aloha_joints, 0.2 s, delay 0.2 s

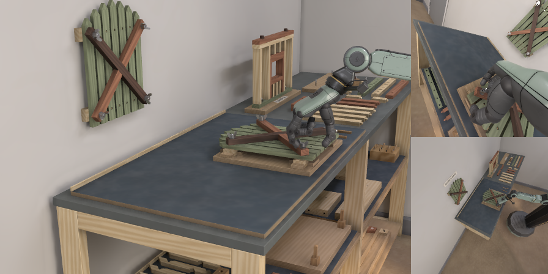R joints 11 0 99 13 -64 -21, 572 -33 88, 0 0 -100, 99 14 0, 40, tips 20 16 141, 20 97 141, 8 53 89, -13 48 79. Torso joints 837. Base. Camera 726 1496 580, 9 -95 -29, -100 -8 -2
[0.186, -0.004, 1.723, 0.222, -1.110, -0.367, 0.35, 0.020, 0.016, 0.141, 0.020, 0.097, 0.141, 0.008, 0.053, 0.089, -0.013, 0.048, 0.079, 0.837, 0.000, 0.000, 0.000]

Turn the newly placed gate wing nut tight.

[0.281, 0.021, 1.706, 0.337, -1.169, -0.572, 0.34, 0.020, 0.016, 0.141, 0.020, 0.097, 0.141, 0.008, 0.053, 0.089, -0.014, 0.048, 0.079, 0.837, 0.000, 0.000, 0.000]
